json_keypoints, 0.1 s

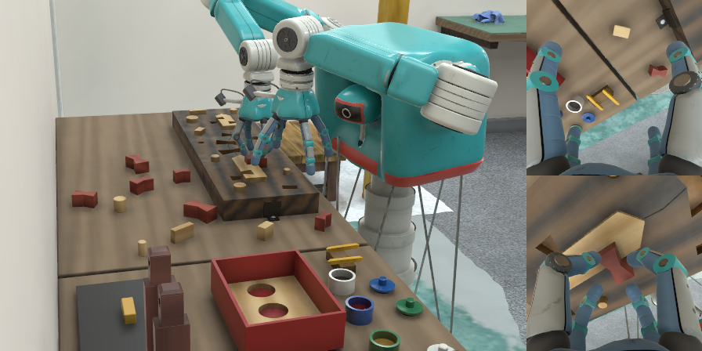R 362 -25 90, 0 -1 -100, -100 -6 0, 43, tips 0 -28 123, 27 0 123, 0 28 123, -28 0 123. L 418 282 183, 0 0 -100, 0 -100 0, 126, tips 0 73 123, 73 0 123, 0 -73 123, -73 0 123. Base. Camera 938 1355 599, -37 -86 -36, -92 39 3
{"right": {"points": [362.3, -24.2, 209.6, 393.4, -23.0, 89.5, 330.2, -26.7, 89.8], "thumb": [0.0, -28.3, 123.3], "index": [27.2, 0.0, 123.5], "middle": [0.0, 28.4, 123.1], "ring": [-28.2, 0.0, 123.1]}, "left": {"points": [417.6, 282.6, 303.1, 417.7, 209.3, 183.2, 417.7, 355.4, 182.9], "thumb": [0.0, 72.7, 123.1], "index": [72.8, 0.0, 123.1], "middle": [0.0, -72.8, 123.1], "ring": [-72.8, 0.0, 123.1]}, "base": [0.0, 0.0, 0.000]}

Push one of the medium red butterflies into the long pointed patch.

{"right": {"points": [363.0, -24.6, 208.7, 389.0, -20.1, 88.6, 336.0, -30.2, 88.9], "thumb": [0.0, -24.1, 123.5], "index": [21.2, 0.0, 123.5], "middle": [0.0, 23.4, 123.1], "ring": [-23.2, 0.0, 123.1]}, "left": {"points": [417.6, 282.6, 303.1, 417.5, 209.2, 183.2, 417.5, 355.3, 182.9]}, "base": [0.1, 0.0, 0.000]}
